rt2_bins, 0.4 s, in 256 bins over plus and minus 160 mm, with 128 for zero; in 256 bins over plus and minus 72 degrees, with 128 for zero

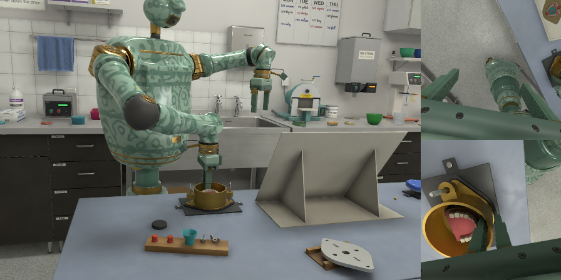R 345 -91 50, 0 -1 -100, -71 70 -1, 14. L 383 240 296, 0 0 -100, 0 -100 0, 110. Base. Camera 910 -1039 443, -50 84 -20, 86 51 4

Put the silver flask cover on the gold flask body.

0 128 128 153 128 128 129 222 128 128 128 128 128 128 0 128 128 128
